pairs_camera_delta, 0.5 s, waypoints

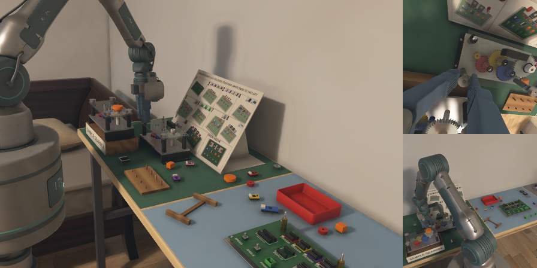R -212 -55 1447, 2 97 23, 46 19 -86, 22. Base. Camera 1363, 5 -94 -35

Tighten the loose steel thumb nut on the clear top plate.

position x=-10 y=+0 z=+0 rotation rx=-2.9 ry=+52.4 rz=+20.0 grip=-6 | base forward=+0 left=+0 turn_left=+0.0
